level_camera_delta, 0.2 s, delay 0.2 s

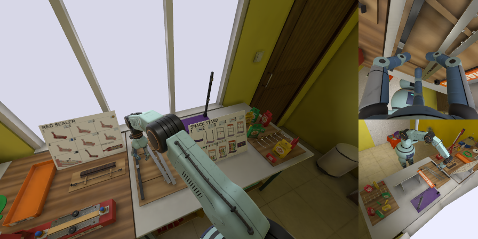R -220 708 458, 11 96 -27, 93 0 36, 37, tips 0 -27 146, 23 13 146, -22 13 146. Base. Camera 1578, 0 66 75, 100 0 0

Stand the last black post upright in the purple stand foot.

R500500500500500500501i500500500m500500500 B500539500
